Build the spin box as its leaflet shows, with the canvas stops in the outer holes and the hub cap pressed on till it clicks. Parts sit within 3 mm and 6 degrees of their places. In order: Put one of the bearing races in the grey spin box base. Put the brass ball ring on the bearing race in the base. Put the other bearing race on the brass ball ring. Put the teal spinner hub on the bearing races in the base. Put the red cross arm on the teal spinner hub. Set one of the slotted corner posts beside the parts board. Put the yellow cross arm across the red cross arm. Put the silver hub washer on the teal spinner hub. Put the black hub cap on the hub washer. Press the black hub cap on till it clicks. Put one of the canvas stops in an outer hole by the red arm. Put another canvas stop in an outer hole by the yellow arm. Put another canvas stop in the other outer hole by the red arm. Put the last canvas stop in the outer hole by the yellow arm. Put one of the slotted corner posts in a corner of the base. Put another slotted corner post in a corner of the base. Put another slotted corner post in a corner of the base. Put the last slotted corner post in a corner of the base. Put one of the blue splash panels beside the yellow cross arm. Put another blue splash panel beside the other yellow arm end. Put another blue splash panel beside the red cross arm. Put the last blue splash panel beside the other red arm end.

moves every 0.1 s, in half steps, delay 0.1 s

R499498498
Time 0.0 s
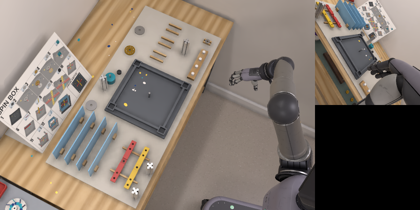C565 R606831421500600500403500524080t513490603i518589604m503590605r489590602e607748360

B503498499
B511494495
B522488489
B532482484
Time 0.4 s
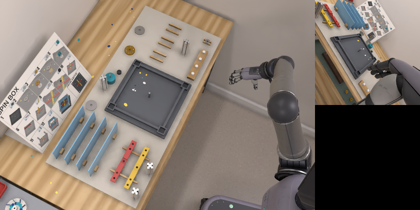C565 R606830423500600500403500525080t513490603i518589604m503590605r489590602e606748362

B541476480
B549472477
B554469474
B557468473
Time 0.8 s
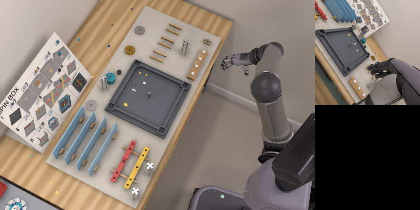C565 R598830441500600500405500531080t513490603i518589604m503590605r489590602e596748377

R499500498 B557467472
B556468473
B552470475
B547473477
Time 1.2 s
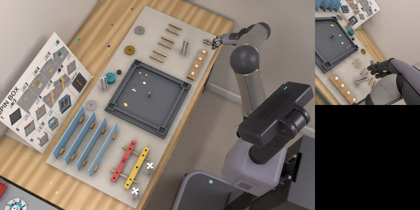C565 R589831464500600500408500539080t513490603i518589604m503590605r489590602e583748400

B539477481
B530483485
B519489491
B509495496
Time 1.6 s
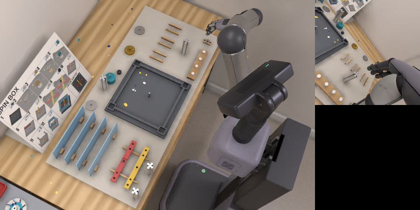C565 R585831479500600500410500543080t513490603i518589604m503590605r489590602e575748417

hold
hold
hold
hold
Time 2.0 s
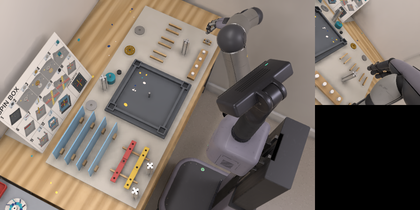C565 R585830479500600500410500544080t513490603i518589604m503590605r489590602e574748419

hold
hold
hold
hold
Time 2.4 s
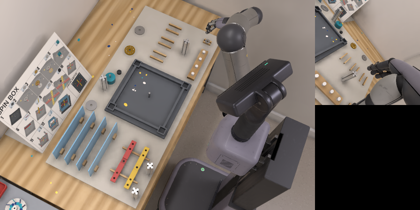C565 R585831480500600500410500544080t513490603i518589604m503590605r489590602e574748420

Ri499500500m500496500r500499500
Ri498500500m500476497r500485501
Ri496500500m501455480r501459492
Ri496500500m502455466r502447467
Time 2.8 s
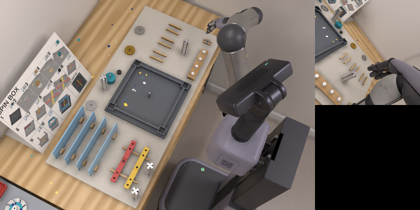C565 R585831480500600500410500544079t513490603i516589604m503574604r490580603e574748420

Rm501473462r502463457
Rr502484466
hold
Rr500499494
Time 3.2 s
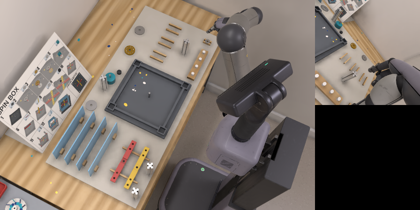C565 R585831480500600500410500544060t513489603i513588604m505537564r492533561e574748420

Rr500500496
R496500498r500501497
R492504495495498499500
R483508491491496496500
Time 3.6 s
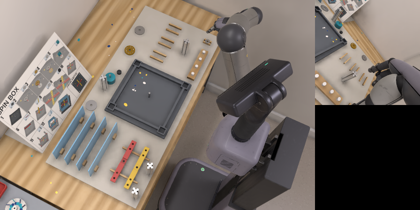C565 R585831480500600500410500544060t513489603i513588604m505537563r492534556e574748420

R474516488483492494500e493506509
R463522485476488491500e492508510
R454528478470486488500e489510513
R447534473465484484500e483516515
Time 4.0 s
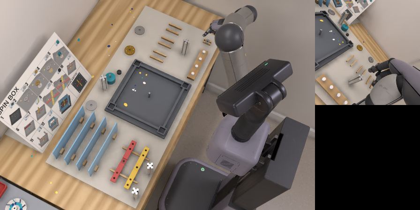C565 R581834477504599490408508539060t513489603i513588604m505537563r492534556e572749421

R440538466462482479500e477518516
R433544461459480473500e476522519
R430546458457478467500e473524521
R426548453458478460500e471528522
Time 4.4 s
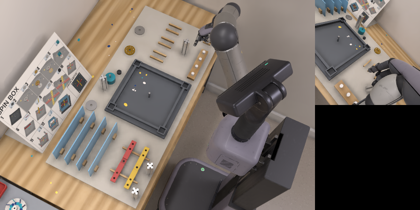C565 R572840472518593469407526525060t513489603i513588604m505537563r492534556e569752423

R425548452460476456500e468532521
R421550449466476451500e468536521
R415550448474476448500e467538522
R409550449483476447500e466540520
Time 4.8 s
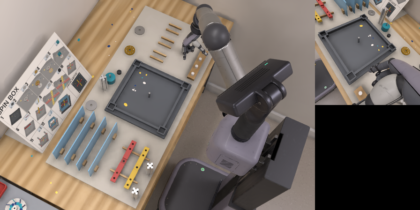C565 R560848463546576454415553504060t513489603i513588604m505537563r492534556e564757426

R402548449493476449500e466542520
R393546450503476454500e467544519
R384542450513480460500e468546517
R373538450524484470500e470546516
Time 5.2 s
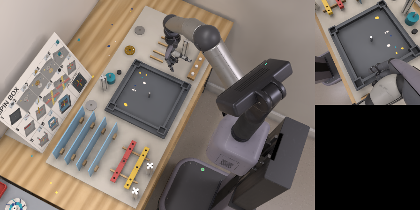C565 R545855456571557459435575491060t513489603i513588604m505537563r492534556e558764430

R362530447533490481500e471546515
R351524445538496494500e473546514
R344514442541502506500e475546513
R341508441539508519500e477548512
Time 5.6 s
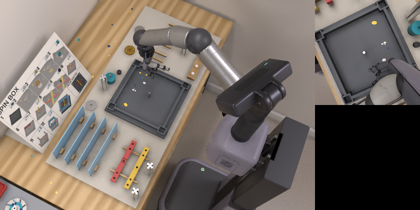C565 R523860448580554474444583501060t513489603i513588604m505537563r492534556e553772432

R341498441536512530500e479548512
R347490442530518538500e482548513
R355484444523518542500e485550514
R370488442512510544500e485552514
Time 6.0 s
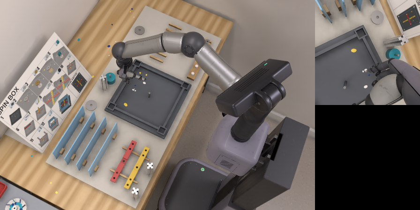C565 R496861439569570481433572520060t513489603i513588604m505537563r492534556e549780434

R389494438505498544500e490554518
R403500435500488542500e492558518
R414500437498484543500e495558519
R421494445495484543500e497558518
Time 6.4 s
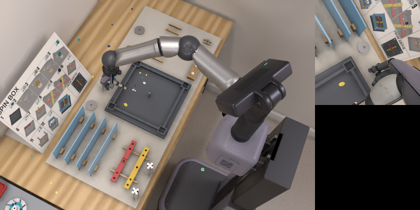C565 R477861430551584484418553522060t513489603i513588604m505537563r492534556e546789436

R427484455495486543500e501554518
R430476469495490543500e504554519
R436470482497496541500e506550518
R442468493496500540500e507544516
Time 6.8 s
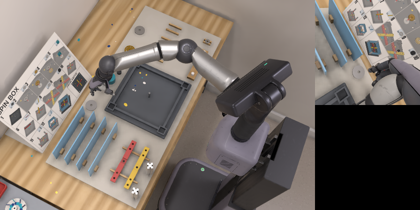C565 R464859423531594485407533514060t513489603i513588604m505537563r492534556e546798439

R448466503496504537500e505538513
R455466510496506533500e507538512
R463466515499506529500e506532510
R469468518498506524500e506528510
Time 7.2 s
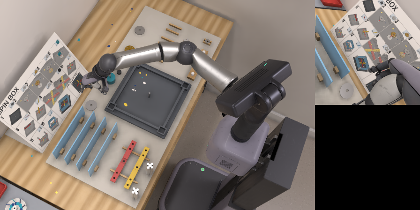C565 R455854424511598482402514515060t513489603i513588604m505537563r492534556e547805441

R475474520499506522500e505522509
R480478517499506517500
R486484515501506513500
R492488510501504509500
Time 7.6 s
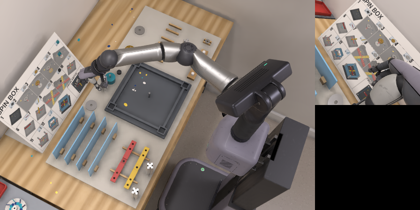C565 R450850427500598481402503518060t513489603i513588604m505537563r492534556e548809442

hold
hold
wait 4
R501496495
Re503510501
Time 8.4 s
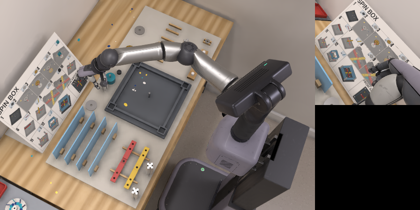C565 R449849428496598481402500520060t513489603i513588604m505537563r492534556e548809443

hold
hold
R502498496
hold
Rt500501500i500499500
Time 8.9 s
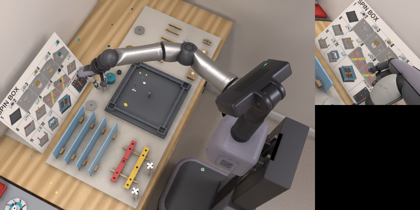C565 R449849428496598481402500520060t513489603i513588604m505537563r492534556e548809443

R501510497t500508501i500492499e502512499
R501530497t500511498i500488493e499524498
R502562496t500513492i500489491
R503594498t500512496i500495499m500500499r500500499
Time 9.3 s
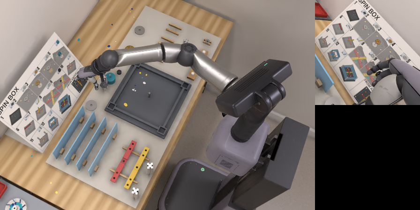C565 R449851428496598481402500520045t513499603i513575602m505537563r492534556e548810443

R503620498t501517498i501487500m500500497r500500498
R503634498500502500500t500500496i500500497m500499500r499500500e499562487
R502636496t500505498i500493497m500499500r500500499e498566480
R502634496t501515496i501486496m500500498r500500498e495566473
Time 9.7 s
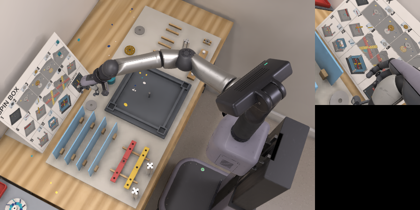C565 R450871428497598481402500520029t513510598i513568598m505536562r492534555e548818442

R502616496t500498500i500502500m500500501r500500501
R503592498t500503499i500497498m500500499r500500499
R503560498t500494498i501497496m500500502r500500502
R503532498t500502493i500498494
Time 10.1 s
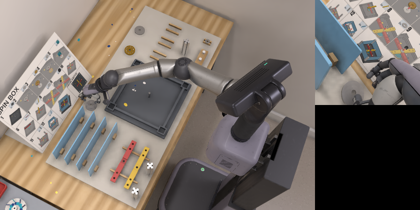C565 R450889427497598481402501520022t513515597i513563596m505536561r492534554e547828437

Rt499493496i499510497
Rt499490500i498515502
Ri499511504
hold
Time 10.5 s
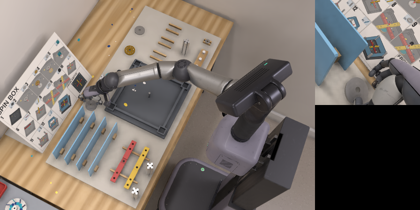C565 R450892427496598481402500520033t513508594i512571594m505536563r492534556e547829436

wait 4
R500498500
hold
hold
hold
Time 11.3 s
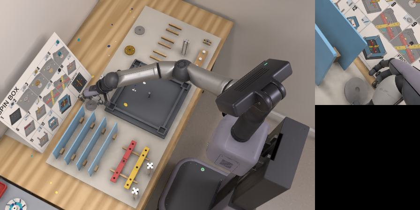C565 R450892428496598481402500521037t512505595i512574596m505537563r492534556e547829436

R501510497
R501524497
R501534497
R499534498
R499526498
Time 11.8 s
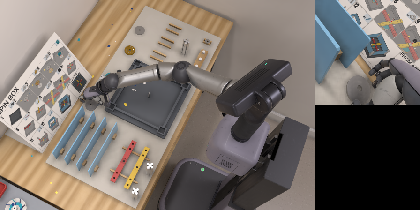C565 R450895428497598481402500521037t512505595i512574596m505537563r492534556e546831434

R501518497
hold
hold
R501504497
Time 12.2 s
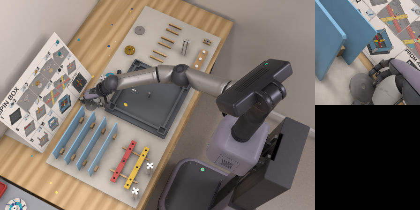C565 R450898428496598481402500521037t512505595i512574596m505537563r492534556e545832432

Rt500500501
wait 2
Rt500505496i500495495
hold
Ri500495496
Rt500502499i500501500
Rt500503500i500497500m500500499r500500499
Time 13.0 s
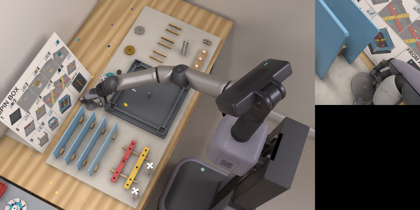C565 R450899428497598481402501520031t513509591i513569591m505537563r492534556e545833432

Rt500504500i500496500m500500498r500500498
Rm500500497r500500497
Rt500504499i500496499
Rm500500498
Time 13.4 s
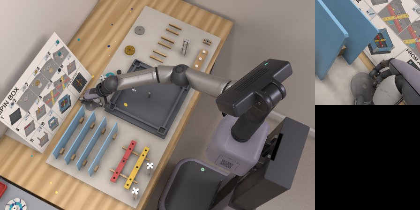C565 R450899428496598481402500521029t513510591i513568592m505537561r492534554e545833432

Rt501506499i501495499m500500498r500501499
Ri501494499r500501498
Rt500507499i501493499m500500498
hold
Rt500508498i501491498m500500498r500500498
hold
R501498497t500509498i501490498m500501498r500501498
hold
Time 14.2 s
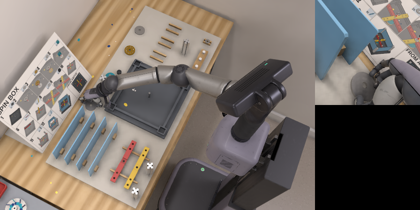C565 R450899428496598481402500520028t513511591i513568591m505537556r492535549e545833432

Rt500510497i501488497m500501498r500501499
R499496498
hold
R499494498
R501494497
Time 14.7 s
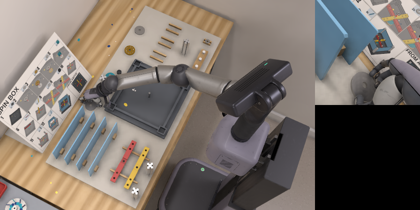C565 R450899428496598481402500520029t513512592i513569592m505538554r492536548e545832432

R502492499t500510497m501500499r500500499
R502490499
R502484499
R502468496
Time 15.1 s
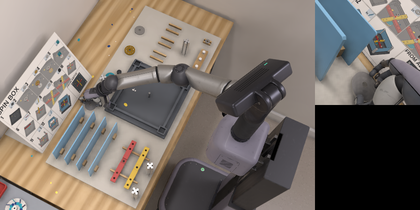C565 R450898428496598481402500520028t513512591i513569592m506538553r492536547e545832433

R503448498e511480526
R512416500e522466545
R523390503e535456558
R544378507
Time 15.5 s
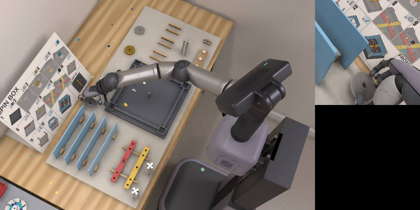C565 R450891428496598481402500520028t513512591i513569592m506538553r492536547e547829437

R565382508500498500500
R591400511
R610424513
R629454517e614476574
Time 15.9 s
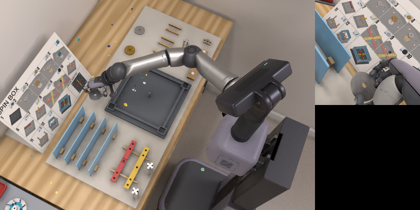C565 R459872429496598482402500520028t513512591i513569592m506538553r492536547e557820449

R639478518e625486565
R644498519e632498554
R644512519e635496543
R644524519
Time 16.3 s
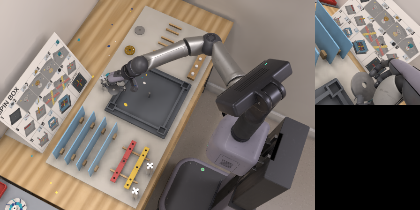C565 R480867433496598482402499520028t513512591i513569592m506538553r492536547e576817460

R641534518
R634546518
R621556516
R592560510
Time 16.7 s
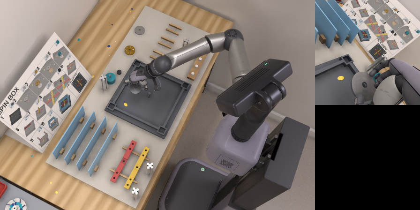C565 R503871436496598482402499520028t513512591i513569592m506538553r492536547e597816465

R559556505
R529538501
R512522500
hold
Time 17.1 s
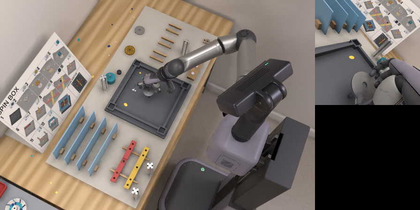C565 R515881438496598481402500520028t513512591i513569592m506538553r492536547e608816464

hold
hold
hold
Rt499510497i502487496
hold
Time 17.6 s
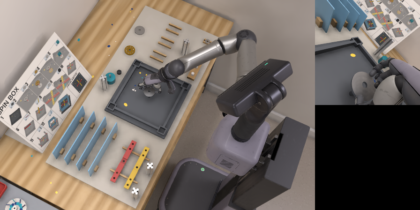C565 R515882438496598481402500520028t513512591i513569592m506538553r492536547e608816464

R496500498
hold
hold
hold
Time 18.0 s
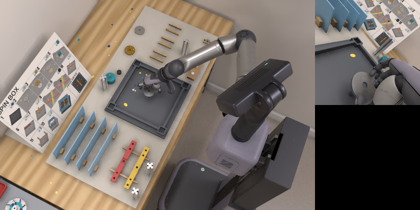C565 R515882438496598481402500520028t513512591i513569592m506538553r492536547e608816464

R501498497
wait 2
R503504498
R505508497499500503500
R507512496
R505512497
